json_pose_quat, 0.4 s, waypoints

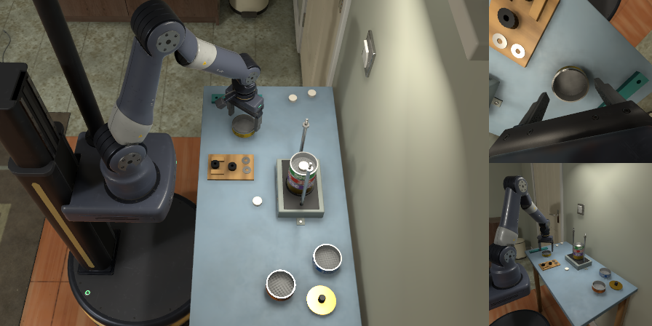R 385 210 55, 0 0 -100, -80 60 0, 90. Base. Camera 390 -737 1284, 0 54 -84, 100 1 1
{"arm": {"position": [0.385, 0.210, 0.055], "rotation": [0.001, -0.450, 0.893, 0.000], "gripper": 0.090}, "base": [0.000, 0.000, 0.000]}

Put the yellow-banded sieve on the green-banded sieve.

{"arm": {"position": [0.385, 0.210, 0.027], "rotation": [0.002, -0.450, 0.893, 0.002]}}
